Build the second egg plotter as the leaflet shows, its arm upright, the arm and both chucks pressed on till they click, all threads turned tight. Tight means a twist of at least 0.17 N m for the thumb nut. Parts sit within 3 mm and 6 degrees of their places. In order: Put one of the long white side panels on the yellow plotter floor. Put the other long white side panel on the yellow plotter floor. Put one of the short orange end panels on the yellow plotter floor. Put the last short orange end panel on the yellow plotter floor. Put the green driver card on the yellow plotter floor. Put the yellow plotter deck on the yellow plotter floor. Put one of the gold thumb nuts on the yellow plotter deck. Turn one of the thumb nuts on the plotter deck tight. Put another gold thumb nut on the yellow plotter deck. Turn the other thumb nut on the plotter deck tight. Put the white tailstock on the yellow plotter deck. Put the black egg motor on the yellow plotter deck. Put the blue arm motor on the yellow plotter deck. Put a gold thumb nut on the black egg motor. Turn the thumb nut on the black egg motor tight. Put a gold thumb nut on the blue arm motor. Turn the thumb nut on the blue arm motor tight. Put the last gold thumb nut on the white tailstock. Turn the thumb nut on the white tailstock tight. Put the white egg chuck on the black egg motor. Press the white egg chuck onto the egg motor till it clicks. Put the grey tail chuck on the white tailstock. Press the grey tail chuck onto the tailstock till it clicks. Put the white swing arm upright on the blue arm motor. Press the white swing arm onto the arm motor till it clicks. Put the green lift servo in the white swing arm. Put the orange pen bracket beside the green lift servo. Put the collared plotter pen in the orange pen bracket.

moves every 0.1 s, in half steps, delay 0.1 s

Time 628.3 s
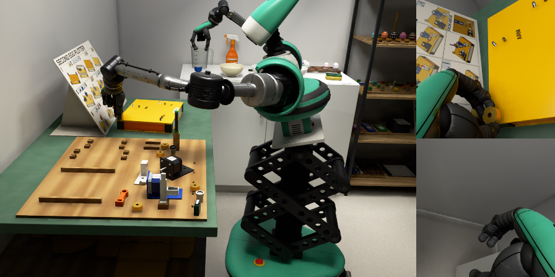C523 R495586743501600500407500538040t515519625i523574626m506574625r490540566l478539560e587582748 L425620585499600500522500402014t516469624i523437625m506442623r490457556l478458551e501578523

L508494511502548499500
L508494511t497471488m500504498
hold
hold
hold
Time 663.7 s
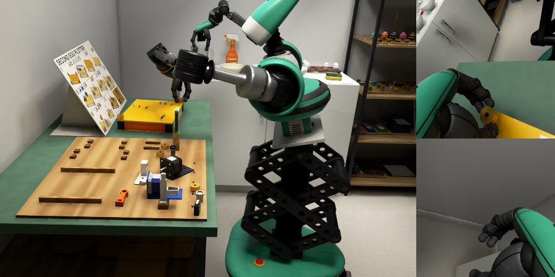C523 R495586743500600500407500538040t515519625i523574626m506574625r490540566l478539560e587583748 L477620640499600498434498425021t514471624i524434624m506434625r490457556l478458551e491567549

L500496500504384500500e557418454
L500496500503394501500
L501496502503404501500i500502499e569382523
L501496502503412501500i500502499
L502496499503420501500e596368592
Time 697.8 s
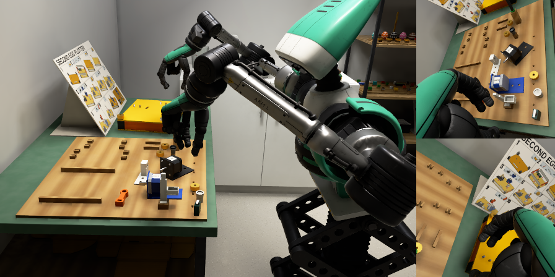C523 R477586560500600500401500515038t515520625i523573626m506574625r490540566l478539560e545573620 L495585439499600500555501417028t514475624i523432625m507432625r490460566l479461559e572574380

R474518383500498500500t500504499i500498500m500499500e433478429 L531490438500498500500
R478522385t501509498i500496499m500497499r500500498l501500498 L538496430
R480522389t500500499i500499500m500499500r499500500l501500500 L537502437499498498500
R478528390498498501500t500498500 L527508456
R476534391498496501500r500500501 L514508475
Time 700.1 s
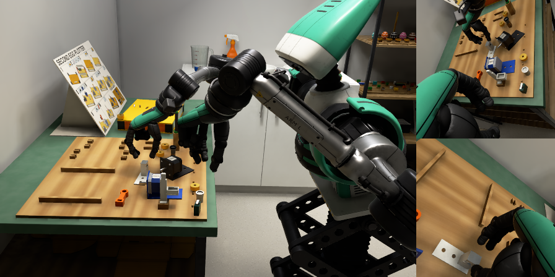C523 R462617495500600500400500510028t515526624i523568625m506569625r490540566l479539560e515575573 L504585422499600500557500417028t514475624i523432625m507432625r490460566l479461559e581582377

R501512502
R501526502 L501498502
R501540502
R500542500
R500536500
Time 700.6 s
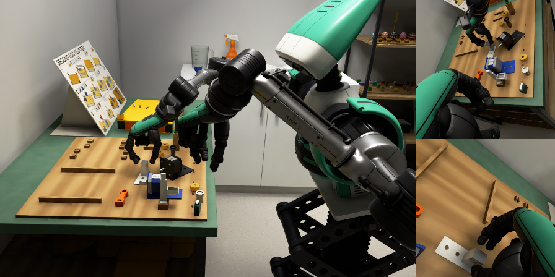C523 R462623496500600500400500510028t515526624i523568625m506569625r490540566l479539560e514577574 L504585422499600500557500418028t514475624i523432625m507432625r490460566l479461559e581582377

R500522500
hold
hold
R501500502500502500500
Rt500505500i500495500m500495500
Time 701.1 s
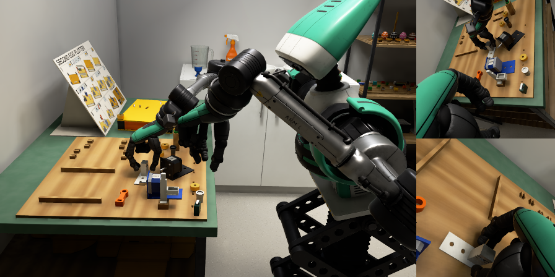C523 R462627495500600500400500510028t515526624i523568625m506569625r490540566l479539560e514580574 L504585422499600500556500417028t514475624i523432625m507432625r490460566l479461559e581582377

R500500500
Rt500505500i500495500
Rt500505500i500495500m500495500
Rt500504500i500495500m500495500
Rt500504500i500495500
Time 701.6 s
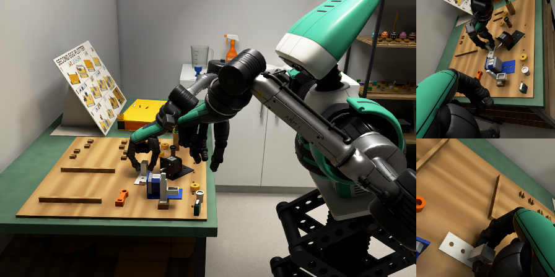C523 R462627496500600500401500511015t515532625i524562626m506562625r490540566l479539560e514580574 L504585422499600500557500417028t514475624i523432625m507432625r490460566l479461559e581582377

Rt500501500i500499500m500499500
Rt500506498i500497499m500498499r500500499l500500499
Rt501512496i499495498m500496498r500500497l500500497
Rt501516495i499493497m500494497
R500498500t501514495r500500497
R500494500t501514495i499492497m499493497r500500497l501501498
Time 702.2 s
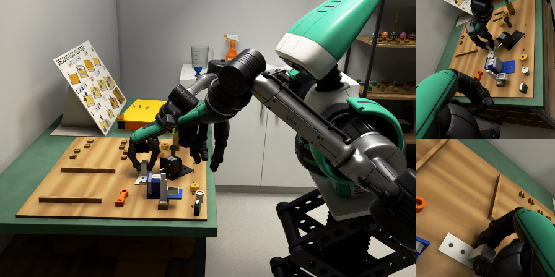C523 R462627496500600500401500511012t515534624i524560625m506561625r490540564l479539558e514580574 L504585422499600500557500417028t514475624i523432625m507432625r490460566l479461559e581582377

R500486500i499493498l501501498
R502476499r500500497l501501498
R502472499t502514496r500500497l500500498
R501472502
R501480502r500501497l500500498
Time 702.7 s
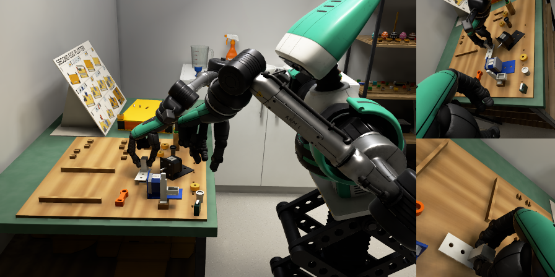C523 R462623495500600500401500511011t515534624i524560625m506561625r490540560l479540555e514578574 L504585422499600500557500417028t514475624i523432625m507432625r490460566l479461559e581582377

hold
Ri498492497l500501498
R500498500
Rr499501499
hold
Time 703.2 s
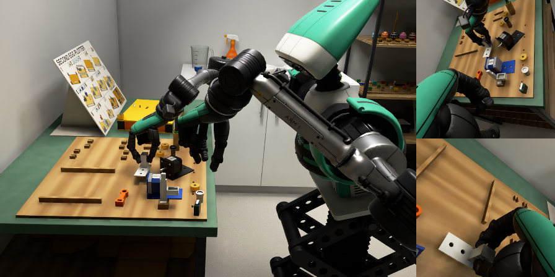C523 R462621496500600500401500511011t515534624i523560625m506560625r490541557l478541552e514577574 L504585422499600500557500417028t514475624i523432625m507432625r490460566l479461559e581582377

hold
R502494504500502500500r500501499l500501499
R503486510500508500500
R502474526500516500500
R502464546500524500500
R503462571500532500500
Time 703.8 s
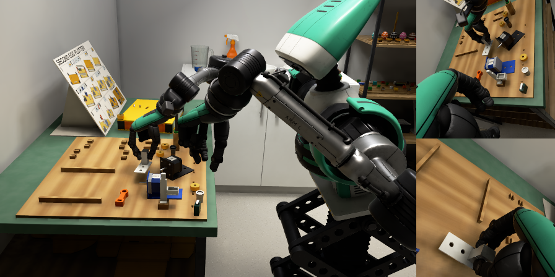C523 R462618498500600500401500516011t515534624i523560625m506560625r490542556l478542551e515576574 L504585422499600500557500417028t514475624i523432625m507432625r490460566l479461559e581582377

R505464590500534500500
R505470604500536500500
R503474609500536500500
R504482611500534500500
R505484613502532499500e532488565
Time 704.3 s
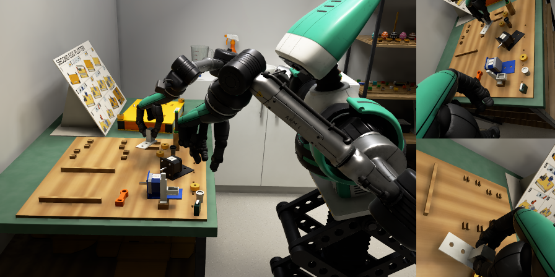C523 R463610520500600499410500544011t515534624i523560625m506560625r490542556l478542551e519572587 L504585422499600500556500417028t514475624i523432625m507432625r490460566l479461559e581582377

R504486615502532499500e539480565
R504488614502532499500e538486559
R504490614502532499500e541486555
R505494613502532499500e542484554
R505492613500532500500e545490551
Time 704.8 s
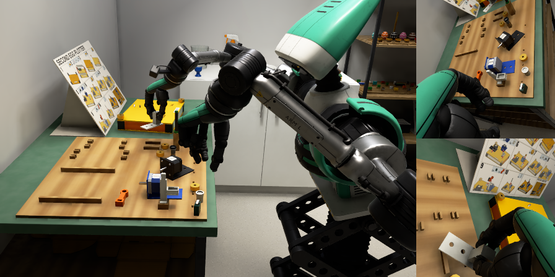C523 R464607548500600500425500567011t515534624i523560625m506560625r490542556l478542551e528570603 L504585422499600500557500417028t514475624i523432625m507432625r490460566l479461559e581582377

R504498611500532500500e540504546
R503496612500532500500
R504498614502532499500
R505500613502532499500
R505500613503532501500
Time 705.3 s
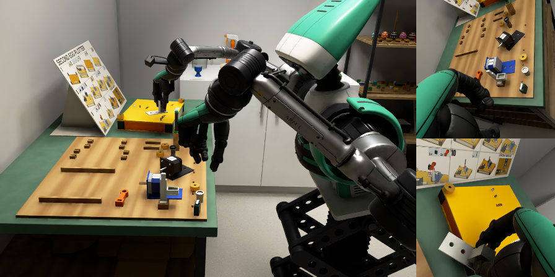C523 R466606576500600500447500585011t515534624i523560625m506560625r490542556l478542551e539570615 L504585422499600500556500417028t514475624i523432625m507432625r490460566l479461559e581582377

R503502612501532502500
R503504612500532500500
R504508611500534500500
R504510611502534499500
R503512609503536501500t500514495i499493498r500501500
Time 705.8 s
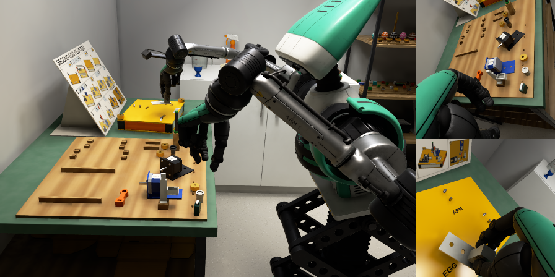C523 R467607605500600500473500596011t515534624i523560625m506560625r490542556l478542551e547574622 L504585422499600500557500417028t514475624i523432625m507432625r490460566l479461559e581582377

R504516602503536501500
R504522584501536502500e505502504
R502522564500532500500
R499518541500524500500
R501514522502514499500
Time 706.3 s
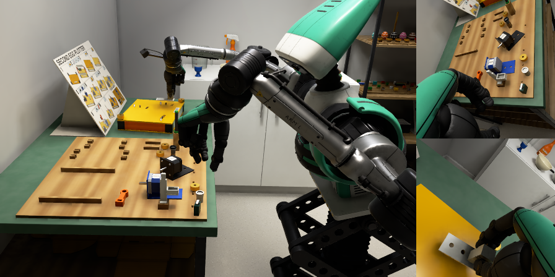C523 R468612628500600500503500600011t515534624i523560625m506560625r490543556l478542551e549575623 L504585422499600500557500417028t514475624i523432625m507432625r490460566l479461559e581582377

R500508509503506501500
hold
hold
hold
R501500497501502502500
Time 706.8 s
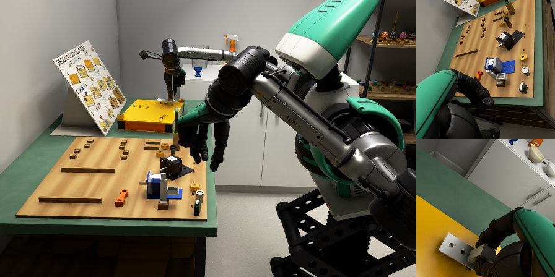C523 R468614631500600501509499600011t515534624i523560625m506560625r490543556l478542551e548576623 L504585422499600500557500417028t514475624i523432625m507432625r490460566l479461559e581582377

R503504496
R504508498501502502500
R502510499500502500500
R500508500
R500506500
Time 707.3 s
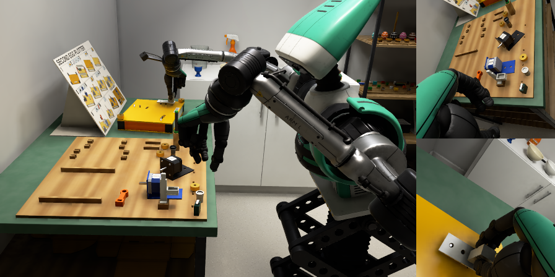C523 R468616631499600502511498599011t515534624i523560625m506560625r490543556l478542551e549576623 L504585422499600500556500417028t514475624i523432625m507432625r490460566l479461559e581582377

R500504500
hold
Rt502514496i499492498
hold
hold
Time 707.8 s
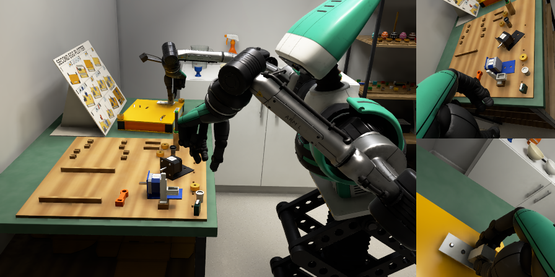C523 R468617631499600502511498599011t515534624i523560626m506560625r490543556l478542551e549577623 L504585422499600500556500417028t514475624i523432625m507432625r490460566l479461559e581582377

R500502500
R500506500
R500508500
R502508499
hold
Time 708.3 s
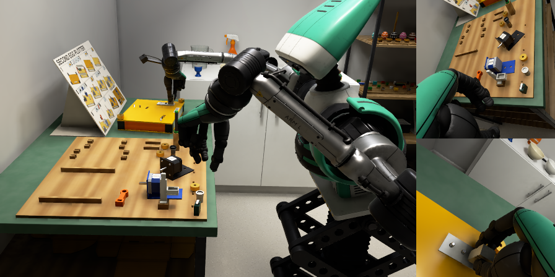C523 R468618631499600502511498599011t515534624i524560626m506560625r490543556l478542551e549577623 L504585422499600500557500417028t514475624i523432625m507432625r490460566l479461559e581582377

hold
R500500500
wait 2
Rt501507498i499496499m500497499
Rt500499500i500499500m500499500
Ri500501500m500501500
Rt500499500i500502500m500502500
Rt500498500i500503500m500503500
Rt500497500i500503500m500503500
Rt500494500i500506500m500505500r500498503l501498502
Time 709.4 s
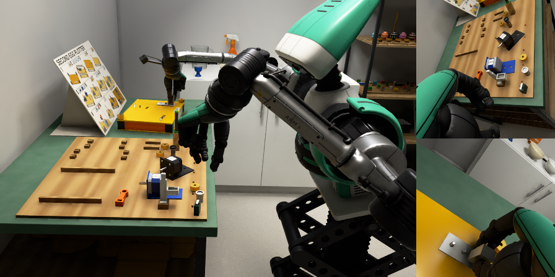C523 R468618631499600502511498599016t515532624i523562626m506562625r490543556l478542551e549577623 L504585422499600500557500417028t514475624i523432625m507432625r490460566l479461559e581582377

Rr500497504l500499503
Rt500497500i500503499r500498506l501498506
Rr500499504l500499503
R500494500l501498504
R500486500r500500502l500499503
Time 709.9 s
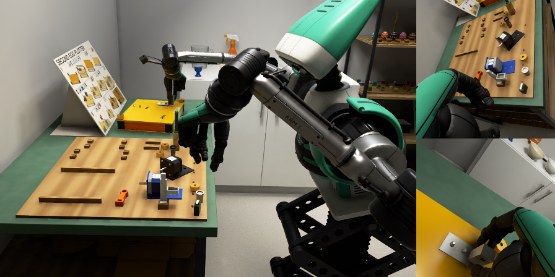C523 R468618631499600502511498599026t515526624i523567625m506567625r490540562l479540556e549577623 L504585422499600500557500417028t514475624i523432625m507432625r490460566l479461559e581582377

R502464499502496499500r500500502
R504436495502490499500r500500502
R511414490500476500500r500500502l500500501
R517402482498462501500r500500502
R526404473500448500500
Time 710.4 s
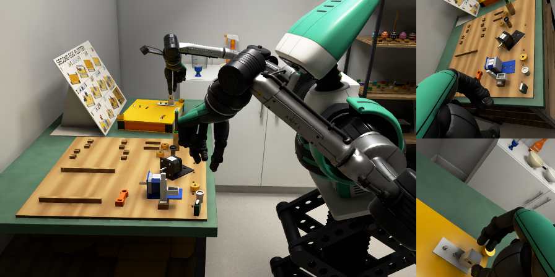C523 R469607630499600502503498600026t515526624i524568625m506567625r490540564l478539559e550574623 L504585422499600500557500417028t514475624i523432625m507432625r490460566l479461559e581582377

R533416464499438498500
R538434457499430498500
R540450456499430498500
R542466455499430498500
R542478455499430498500
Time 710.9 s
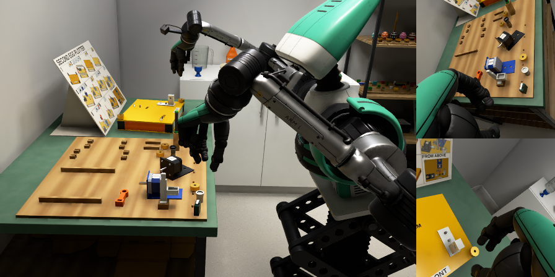C523 R477588621499600501452498588026t515526624i524568625m506567625r490540566l478539559e561574629 L504585422499600500556500417028t514475624i523432625m507432625r490460566l479461559e581582377

R538488457499430498500
R534498462498432496500m501500500
R525504471498442496500
R516506483497460499500
R507504492497476499500
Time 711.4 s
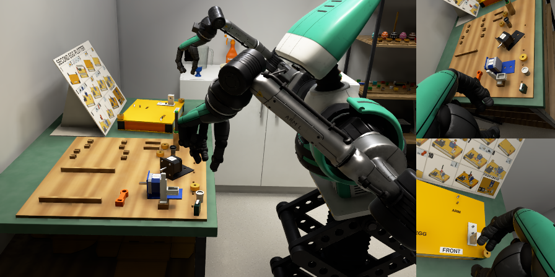C523 R486585610500600501412500547026t515526624i524568625m506567625r490540566l478539559e573579633 L504585422499600500556500417028t514475624i523432625m507432625r490460566l479461559e581582377

hold
R502500499
hold
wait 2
B500497501
B500490502
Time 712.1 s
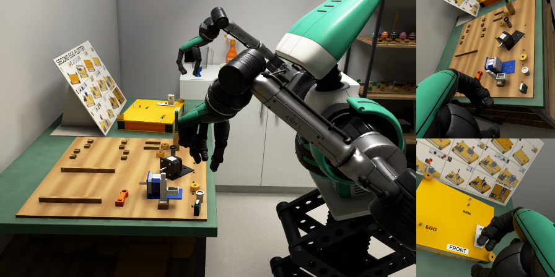C523 R487585609500600500407500537026t515526624i524568625m507567625r490540566l478539559e575580633 L504585422499600500556500417028t514475624i523432625m507432625r490460566l479461559e581582377

B500482504
B500475506
B501468508
B501461509
B501455510
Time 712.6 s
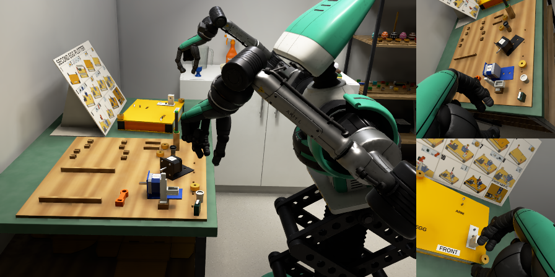C523 R485585617500600500407500536026t515526624i524568625m507567625r490540566l478539559e572580642 L505585430499600500558500418028t514475624i523432625m507432625r490460566l479461559e583582387

B501449512
B501444513
B501439514
B501436515
B501433516
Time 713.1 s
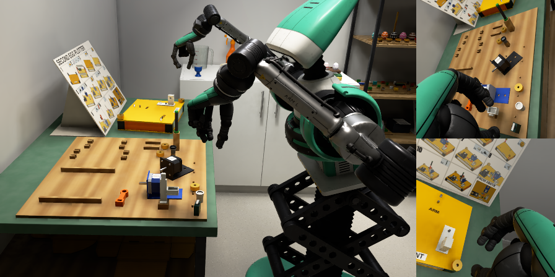C523 R479585637500600500405500532026t515526624i524568625m507567625r490540566l478539559e566580667 L508585452499600500561500421028t514475624i523432625m507432625r490460566l479461559e587582412

B501431516
B502430516
B502430516
B502430516
B501432516
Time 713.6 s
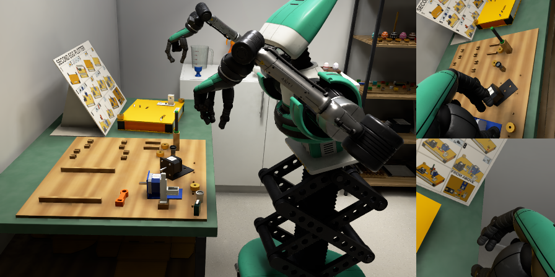C523 R470585665500600500404500526026t515526624i524568625m507567625r490540566l478539559e555580698 L509584481499600499565500424028t514475624i523432625m507432625r490460566l479461559e591582445

B501434516
B501438515
B502441514
B501446512
B501451511
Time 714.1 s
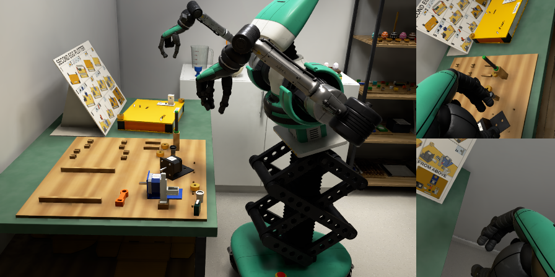C523 R461586690500600500402500521026t515526624i524568625m507567625r490540566l478539559e543580728 L509584508499600499569500428028t514475624i523432625m507432625r490460566l479461559e592582477

B500458510
B501464508
B500471507
B501478505
B500486503
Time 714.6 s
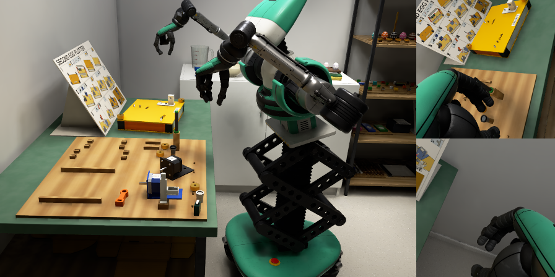C523 R454586705500600500402500518026t515526624i524568625m507567625r490540566l478539559e535580746 L508584526499600499572500430028t514475624i523432625m507432625r490460566l479461559e592582497

hold
hold
hold
hold
R499502503
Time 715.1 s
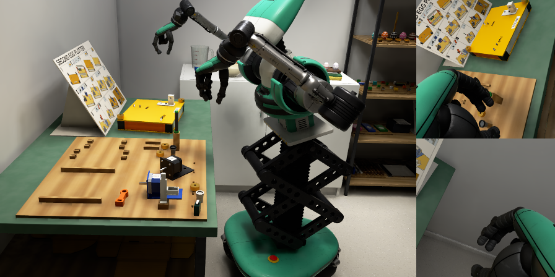C523 R453585707500600500402500517026t515526624i524568625m507567625r490540566l478539559e534580749 L508585528499600499572500431028t514475624i523432625m507432625r490460566l479461559e592582500

hold
hold
hold
hold
hold
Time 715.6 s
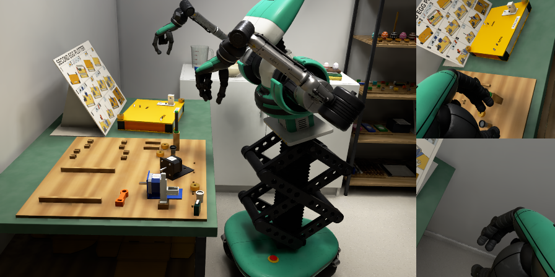C523 R453586708500600500402500517026t515526624i524568625m507567625r490540566l478539559e534580749 L508585528499600499572500431028t514475624i523432625m507432625r490460566l479461559e592582500

L499498498500492500500t501504500i500497500m500496500
L499496494500480500500t501509500i500491500m500491500
L494494485500460500500t500512500i500489500m500488500
L493494479500446500500
L489496474500436500500
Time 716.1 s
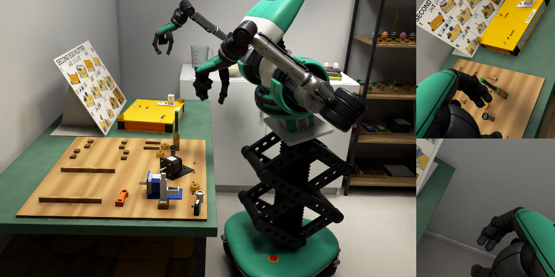C523 R453586708500600500402500517026t515526624i524568625m507567625r490540566l478539559e534580749 L507584526500600500584500446047t515484624i523423625m507422625r490460566l479461559e593583500

L485496472500432500500
L484498470499430498500
L484500470497430499500
L484500470498432501500
L482502471498432501500
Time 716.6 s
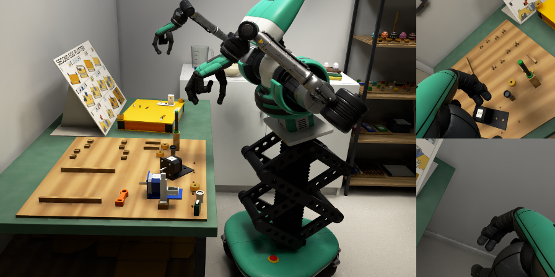C523 R453586708500600500402500517026t515526624i524568625m507567625r490540566l478539559e534580749 L503584519500600500600500502052t515487624i523420625m507419625r490460566l479461559e594583500

L482504471500430500500
L481506474499430498500
L481508474499430498500
L481510474497432499500
L480512475497430499500
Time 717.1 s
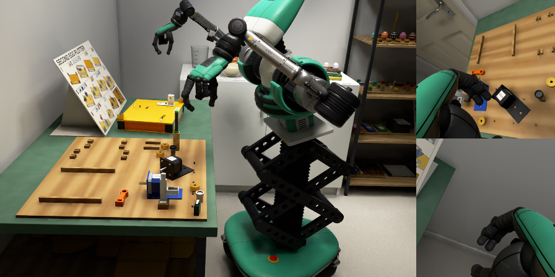C523 R453586708500600500402500517026t515526624i524568625m507567625r490540566l478539559e534580749 L499585512501600501581499558052t515487624i523420625m507419625r490460566l479461559e589579500

L478512475498430501500e457468505
L479514477500430500500e454464506
L479516477500432500500e450468508
L477520478499432498500e443468512
L474524477497430499500e438472515
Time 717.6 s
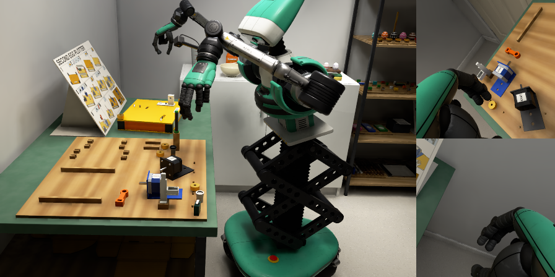C523 R453586708500600500402500517026t515526624i524568625m507567625r490540566l478539559e534580749 L493589506500600501534499594052t515487624i523420625m507419625r490460566l479461559e578572501

L473526478497430499500e445460520
L472530481500432500500e448452525
L475532479498430501500e447446533
L475538479498430501500e439460535
L475546482498432501500e435474535
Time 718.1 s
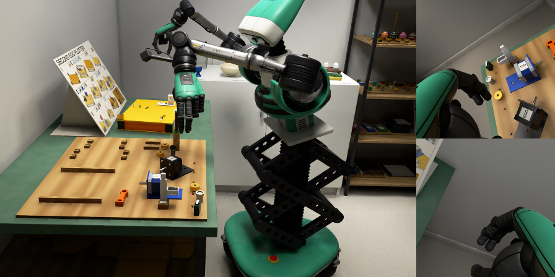C523 R453586708500600500402500517026t515526624i524568625m507567625r490540566l478539559e534580749 L486597501500600501473499596052t515487624i523420625m507419625r490460566l479461559e564562507

L474554485498434501500e432490534
L477560487498440501500e438504528
L482558491500450500500e446516522
L488544495500466500500
L495528498500480500500
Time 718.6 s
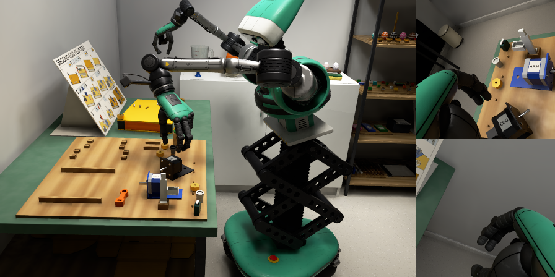C523 R452586708500600500402500517026t515526624i524568625m507567625r490540566l478539559e534580749 L480610497500600500429500571052t515487624i523420625m507419625r490460566l479461559e548560515

L499510498
L500502500
hold
L501500502
hold
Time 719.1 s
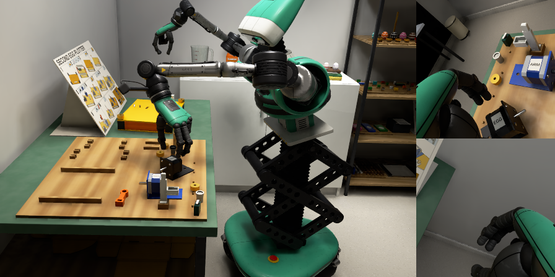C523 R453586708500600500402500517026t515526624i524568625m507567625r490540566l478539559e534580749 L480613497500600500426500567052t515487624i523420625m507419625r490460566l479461559e545562516

L500504500
L500512500
L501524502
L501534502
L500536500499500503500
L500532500
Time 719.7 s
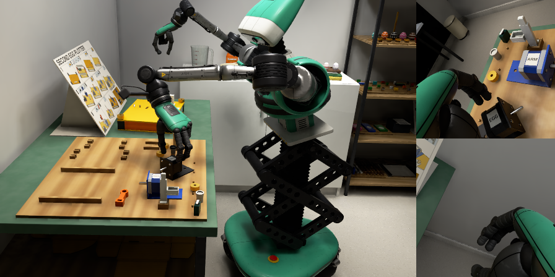C523 R453586708500600500402500517026t515526624i524568625m507567625r490540566l478539559e534580749 L480617498500600500426500567052t515487624i523420625m507419625r490460566l479461559e545563515

L500524500
L500516500
L500510500
hold
hold
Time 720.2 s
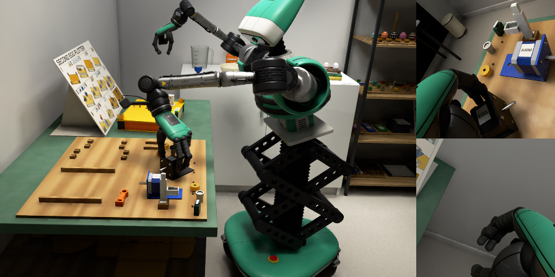C523 R453586708500600500402500517026t515526624i524568625m507567625r490540566l478539559e534580749 L480623497499600500426499567052t515487624i523420625m507419625r490460566l479461559e545566514

Lt500497500i500502500m500502500
Lt500494500i500504500m500504500
Li500504500
Lt500495500i500504500m500504500
Lt500496500i500504500m500504500
Li500504500m500504500
Lt500497500i500499500m500504500
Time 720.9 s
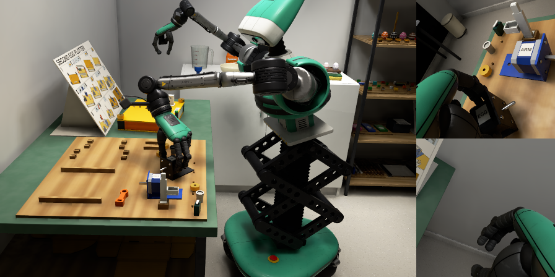C523 R453586708500600500402500517026t515526624i524568625m507567625r490540566l478539559e534580749 L480623497499600500426499567040t515481624i523426625m507426625r490460566l479461559e545566514

Lt501495500i500502500m500502500
Lt502481496i499509499m499508498r500500498l500499498
Lt503469491i499516497m499514496r500500497l500500497
Lt503467488i499517496m499516494
L500496500t503466488i498519495m499518494r500500497l501500498
L500492500r500500497l501499498
L500480500l501499498
L501470502t503466488m500518494r500500497l500500498
